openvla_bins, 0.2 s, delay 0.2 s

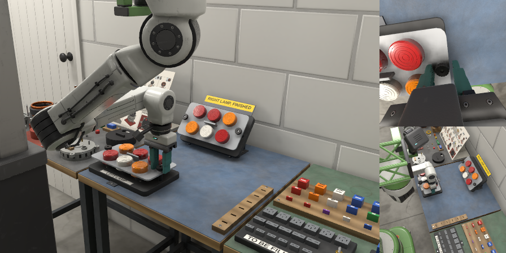R -95 131 1212, -2 94 35, 82 22 -53, 38. Base. Camera 613, 2 -94 -35

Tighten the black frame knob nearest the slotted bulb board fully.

128 128 128 128 128 128 0 128 128 128
